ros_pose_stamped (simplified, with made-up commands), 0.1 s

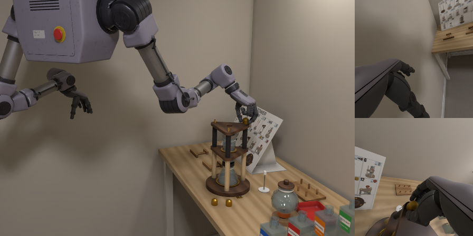R 533 -447 303, 1 1 -100, 12 -99 -1, 25, tips 15 27 124, 22 67 125, 5 67 125, -11 40 66, -27 37 60. L 333 306 291, 0 -1 -100, -100 0 0, 96, tips 15 12 123, 26 -105 124, 5 -106 125, -16 -106 122, -40 -102 103. Base. Camera -827 -835 706, 85 45 -27, 47 -88 -1
right_pose: {position: {x: 0.5332, y: -0.4470, z: 0.3030}, orientation: {x: -0.998, y: -0.061, z: -0.005, w: 0.004}}
right_gripper: {position: 0.0248}
right_thumb: {thumb_x: 0.0151, thumb_y: 0.0271, thumb_z: 0.1241}
right_index: {index_x: 0.0222, index_y: 0.0669, index_z: 0.1252}
right_middle: {middle_x: 0.0050, middle_y: 0.0669, middle_z: 0.1250}
right_ring: {ring_x: -0.0113, ring_y: 0.0404, ring_z: 0.0658}
right_little: {little_x: -0.0270, little_y: 0.0374, little_z: 0.0596}
left_pose: {position: {x: 0.3329, y: 0.3063, z: 0.2913}, orientation: {x: 0.706, y: -0.709, z: 0.003, w: 0.001}}
left_gripper: {position: 0.0960}
left_thumb: {thumb_x: 0.0150, thumb_y: 0.0120, thumb_z: 0.1231}
left_index: {index_x: 0.0259, index_y: -0.1054, index_z: 0.1244}
left_middle: {middle_x: 0.0050, middle_y: -0.1062, middle_z: 0.1253}
left_ring: {ring_x: -0.0161, ring_y: -0.1063, ring_z: 0.1217}
left_little: {little_x: -0.0397, little_y: -0.1020, little_z: 0.1032}
base: {forward: 0.0000, left: 0.0000, turn_left: 0.000}

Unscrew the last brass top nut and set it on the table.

right_pose: {position: {x: 0.5343, y: -0.4479, z: 0.3041}, orientation: {x: -0.985, y: 0.175, z: 0.000, w: 0.001}}
right_gripper: {position: 0.0183}
right_thumb: {thumb_x: 0.0151, thumb_y: 0.0304, thumb_z: 0.1241}
right_index: {index_x: 0.0223, index_y: 0.0625, index_z: 0.1252}
right_middle: {middle_x: 0.0050, middle_y: 0.0630, middle_z: 0.1250}
right_ring: {ring_x: -0.0115, ring_y: 0.0402, ring_z: 0.0653}
right_little: {little_x: -0.0270, little_y: 0.0374, little_z: 0.0598}
left_pose: {position: {x: 0.3332, y: 0.3062, z: 0.2914}, orientation: {x: 0.705, y: -0.709, z: 0.004, w: 0.001}}
